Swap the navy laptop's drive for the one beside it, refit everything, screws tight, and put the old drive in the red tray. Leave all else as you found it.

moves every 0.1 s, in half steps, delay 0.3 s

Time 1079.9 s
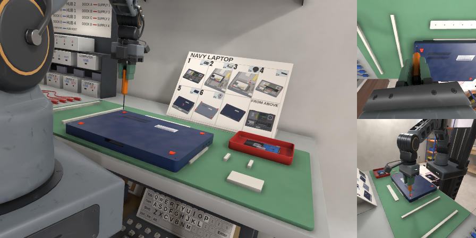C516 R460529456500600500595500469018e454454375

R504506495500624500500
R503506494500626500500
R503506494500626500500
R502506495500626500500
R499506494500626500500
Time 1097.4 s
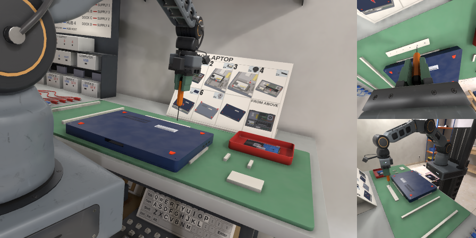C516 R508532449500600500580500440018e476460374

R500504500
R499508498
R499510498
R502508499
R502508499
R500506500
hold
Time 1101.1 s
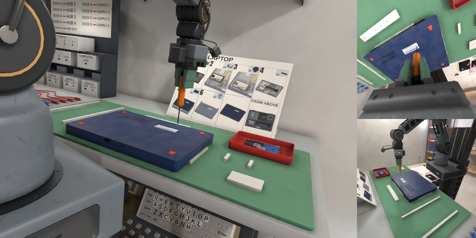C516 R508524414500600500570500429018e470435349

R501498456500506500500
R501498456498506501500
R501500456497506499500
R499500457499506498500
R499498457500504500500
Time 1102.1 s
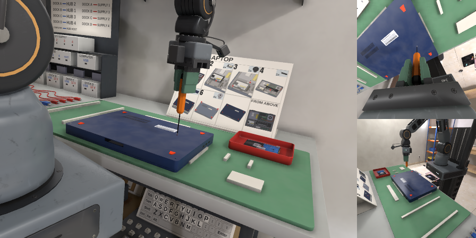C516 R508524391500600501562500422018e465427334

R499498457500506500500
R499498457500506500500
R501498456500506500500
R501500456
R499502457500504500500
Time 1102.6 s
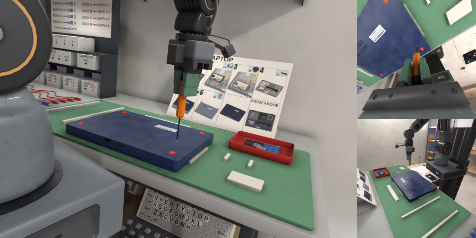C516 R507524380500600501558500419018e462425327

R500508463500506500500
R500516470497506499500
R502514483
hold
hold
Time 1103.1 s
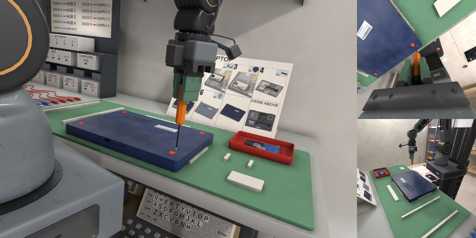C516 R507525370500600500554500416018e459424322

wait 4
R500502500
R498506501
R497508499
R500508500
R502508499
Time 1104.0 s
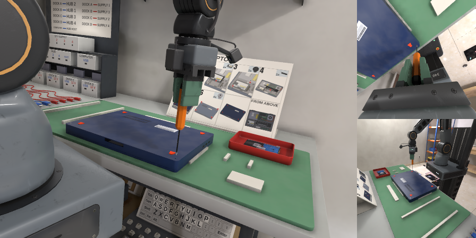C516 R507527369500600500554500416018e459424323

R500506500
hold
hold
hold
R500498500
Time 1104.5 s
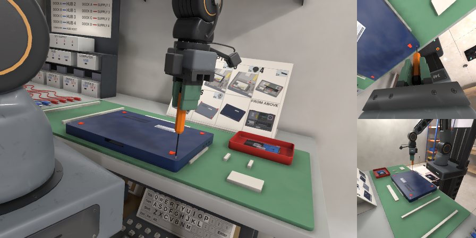C516 R507528369500600500554500416018e460424323

R500496500
R502492499
hold
R500498500
R501504502
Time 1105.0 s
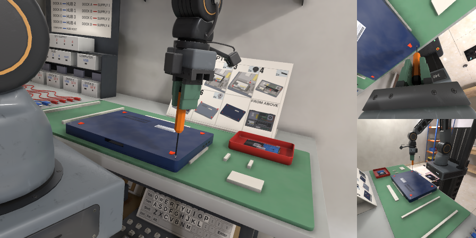C516 R507527369500600500554500416018e460424323

R500506500
R500506500
hold
hold
hold
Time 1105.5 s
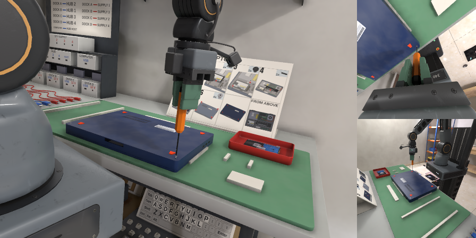C516 R507528369500600500554500416018e460424323

R500498500
R500496500
R500494500
R500494500
R500498500
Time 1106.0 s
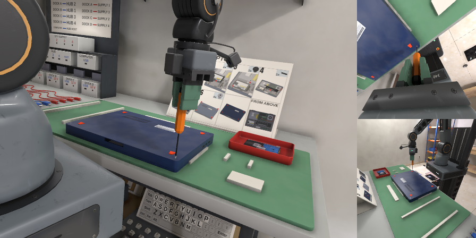C516 R507528369500600500554500416018e460424323

R500504500
R500506500
R500506500
hold
hold
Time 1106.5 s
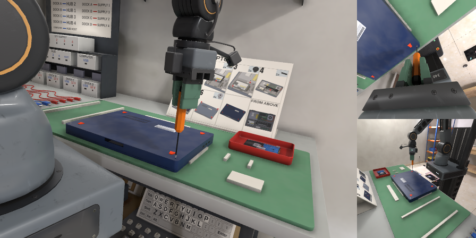C516 R507528369500600500554500416018e460424323

hold
R500500500
R500502500
hold
hold
hold
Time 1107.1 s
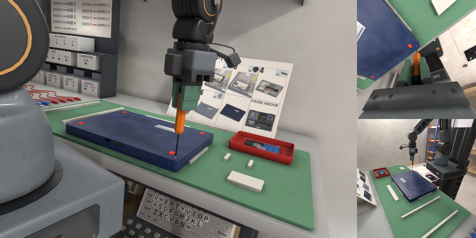C516 R507528369500600500554500416018e460424324

hold
R501502502
hold
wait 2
R503502496503550501500
R503504494503600501500
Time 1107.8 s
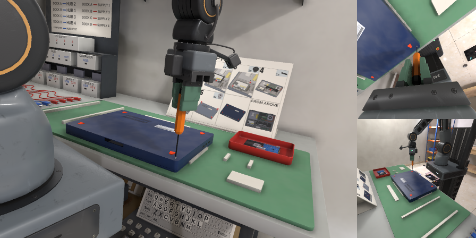C516 R507529369500600499554499416018e461424324

R502504492500622500500
R499506494500624500500
R499506494500626500500
R496506493500626500500
R497506495501624502500
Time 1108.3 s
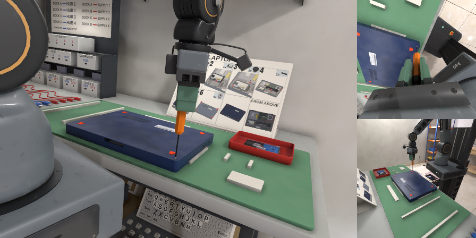C516 R508529368500600500490500401018e460424323

R495506496501624502500
R494506497501626502500
R493506499500626500500
R491506500500624500500
R492506502501624502500
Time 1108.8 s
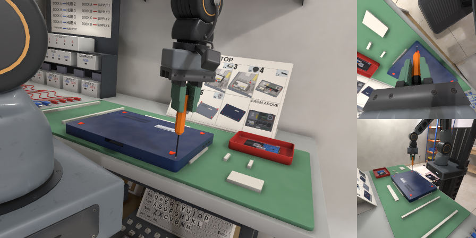C516 R506529366500600500403500477018e459424322

R495506503501624502500
R494506506501624502500
R495506507501626502500
R497506506501626502500
R499506507503624501500
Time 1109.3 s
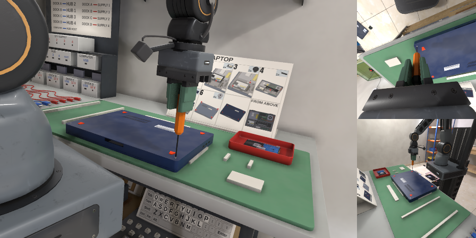C516 R504529367500600500437500578018e458424322

R499506507503624501500
R502506508500624500500
R502506508501624502500
R504506507501624502500
R505506504502626499500
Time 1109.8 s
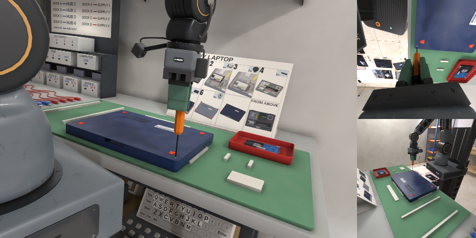C516 R504529369500600500543500590018e459424323

R506506503500626500500
R508506502501624502500
R507506501503624501500
R506506499502618499500
R504506500500576500500
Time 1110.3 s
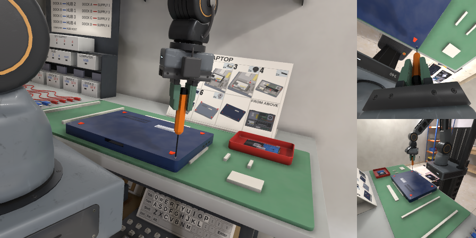C516 R506529370500600500600501501018e460424324

R503506501500530500500
hold
hold
R500500500
R500494500500492500500
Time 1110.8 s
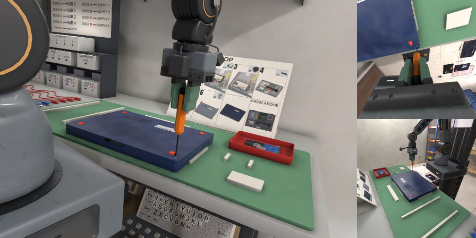C516 R507529370500600500585500448018e461424324

R498494501500450500500
R494496501500406500500
R494500501500382500500
R493500499500378500500
R494500497500378500500
